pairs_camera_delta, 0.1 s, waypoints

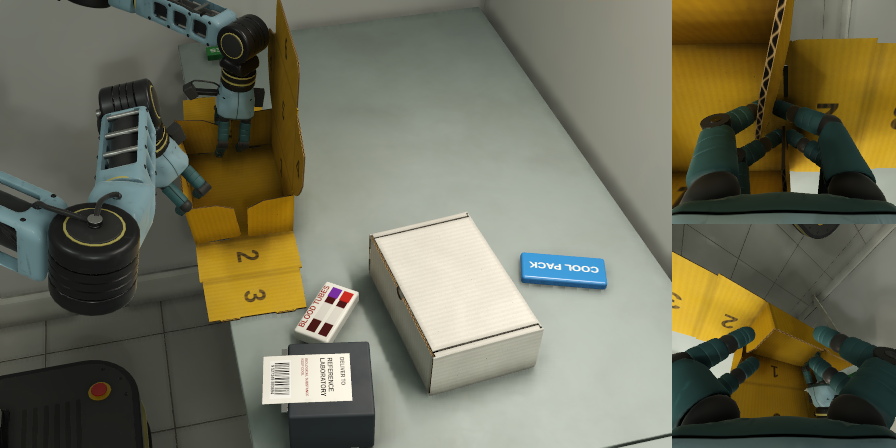R -248 -49 1357, 10 47 87, -76 -53 38, 54, tips 19 -35 117, 19 35 118, -19 35 118, -19 -35 118. L -195 -143 1609, -19 74 64, -17 -67 73, 0, tips 18 -5 123, 19 -18 129, -19 -6 124, -19 8 124. Base. Camera 1003, -1 -73 -68

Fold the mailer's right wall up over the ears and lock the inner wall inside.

R: position x=+6 y=+43 z=-36 rotation rx=+7.6 ry=+3.5 rz=+20.4 grip=+1 thumb thumb_x=+0 thumb_y=+0 thumb_z=+0 index index_x=+0 index_y=+2 index_z=+2 middle middle_x=+0 middle_y=+1 middle_z=-1 ring ring_x=+0 ring_y=+0 ring_z=+0 | L: position x=+0 y=+8 z=+7 rotation rx=+0.1 ry=-0.7 rz=+0.5 thumb thumb_x=+0 thumb_y=-17 thumb_z=-15 index index_x=+0 index_y=+19 index_z=-8 middle middle_x=+0 middle_y=+10 middle_z=-4 ring ring_x=+0 ring_y=-13 ring_z=-5 | base forward=+0 left=+0 turn_left=+0.0
